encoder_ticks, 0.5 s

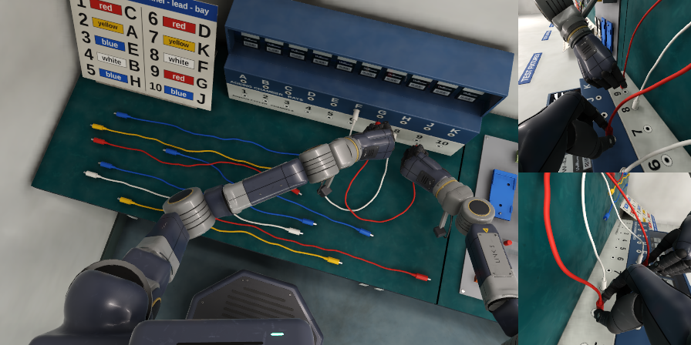R joints 63 72 -112 71 -15 26 15, 613 -270 60, 83 3 -56, -1 100 4, 2, tips 15 34 124, 17 57 126, 7 45 64, -10 43 57, -21 41 52. L joints -6 44 -49 72 16 -40 -49, 612 -152 136, 83 -1 -56, -1 100 -3, 1, tips 15 -36 125, 16 -58 126, 7 -45 63, -10 -43 56, -22 -42 51. Torso joints 582. Base. Camera 149 -10 1148, 27 9 -96, 29 -96 -1
2770,2864,768,2860,1874,2349,2213,2,15,34,124,17,57,126,7,45,64,-10,43,57,-21,41,52,1977,2554,1493,2870,2235,1598,1493,1,15,-36,125,16,-58,126,7,-45,63,-10,-43,56,-22,-42,51,582,0,0,2048

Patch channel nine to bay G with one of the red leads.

2761,2848,772,2838,1872,2355,2203,0,16,42,122,18,48,123,7,45,64,-10,43,57,-22,42,51,1977,2552,1492,2859,2238,1612,1489,0,15,-46,121,18,-48,123,7,-45,64,-10,-43,57,-21,-41,51,582,0,0,2048
